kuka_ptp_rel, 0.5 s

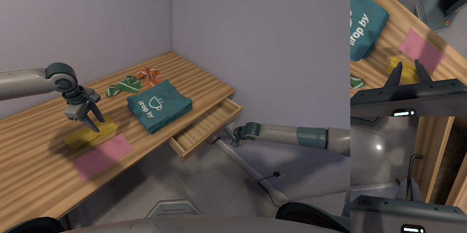R joints 52 60 -96 104 -138 33 -61, 551 -307 709, 39 28 -88, 70 53 48, 12. L joints 94 61 -104 121 85 -80 -39, 503 327 961, 0 1 -100, -99 16 0, 45. Torso joints 762. Base. Head -3 52. Camera 131 -3 1480, 61 -3 -79, -5 -100 0

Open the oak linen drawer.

R: PTP_REL {A1 -3.93, A2 6.23, A3 0.51, A4 3.94, A5 -3.66, A6 -3.01, A7 0.65}
R: GRIP(0.0)
L: PTP_REL {A1 -0.02, A2 -0.03, A3 0.00, A4 -0.07, A5 0.02, A6 0.01, A7 -0.05}
